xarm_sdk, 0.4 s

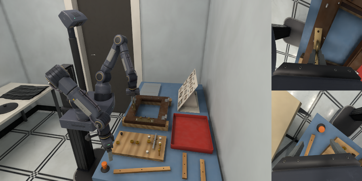R 333 -440 151, 0 0 -100, -65 76 1, 92. L 336 146 145, 0 0 -100, 96 27 0, 9. Base. Camera 705 -1111 907, -24 86 -45, 97 24 -5
right.set_servo_cartesian([333.4, -439.7, 151.0, 179.7, -0.1, -139.2])
right.set_gripper_position(710)
left.set_servo_cartesian([335.5, 145.8, 145.4, 179.9, 0.3, 105.8])
left.set_gripper_position(70)
base.move(0.0, 0.0, 0.0)

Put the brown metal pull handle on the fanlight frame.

right.set_servo_cartesian([333.3, -439.4, 151.1, 179.7, -0.1, -139.2])
left.set_servo_cartesian([318.6, 218.4, 143.2, 180.1, 0.0, 90.7])
left.set_gripper_position(0)
base.move(0.0, -0.1, 0.0)
